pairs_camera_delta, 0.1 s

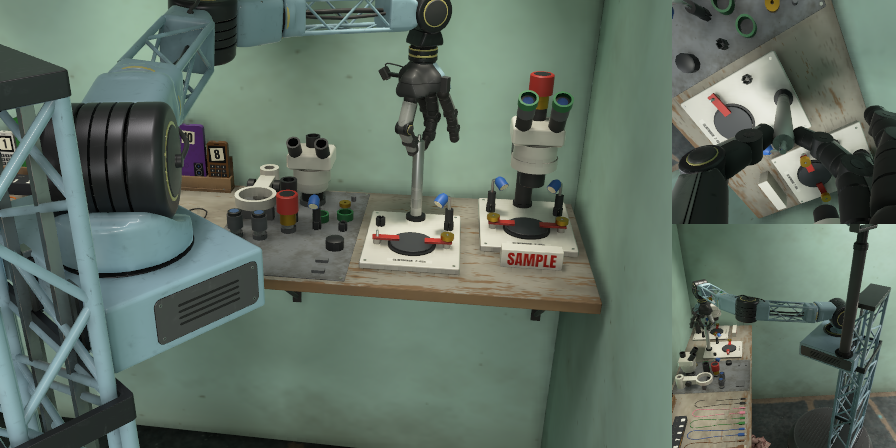R 177 -174 1603, 0 90 43, 64 -33 70, 18, tips 0 -22 176, 30 96 176, 0 19 178, -30 96 176. Base. Camera 717, -1 -90 -43

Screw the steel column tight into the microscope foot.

position x=+1 y=-1 z=+0 rotation rx=+0.0 ry=-1.4 rz=-0.6 grip=-14 thumb thumb_x=+0 thumb_y=+8 thumb_z=-3 index index_x=+0 index_y=+0 index_z=+0 middle middle_x=+0 middle_y=-11 middle_z=-4 ring ring_x=+0 ring_y=+0 ring_z=+0 | base forward=+0 left=+0 turn_left=+0.0
